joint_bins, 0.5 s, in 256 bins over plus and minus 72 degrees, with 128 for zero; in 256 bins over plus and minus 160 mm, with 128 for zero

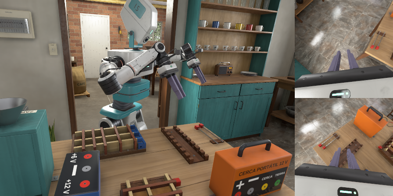R joints 80 50 -54 125 -114 104 63, 493 -213 232, 57 0 -82, 0 -100 0, 26. L joints 100 56 -78 126 -106 90 68, 492 217 232, 57 0 -82, 0 -100 0, 27. Torso joints 348. Base. Camera 776 -1026 486, -48 82 -31, 86 52 4

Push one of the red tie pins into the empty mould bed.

128 129 128 128 128 128 128 52 128 127 128 128 128 128 128 54 128 126 128 131
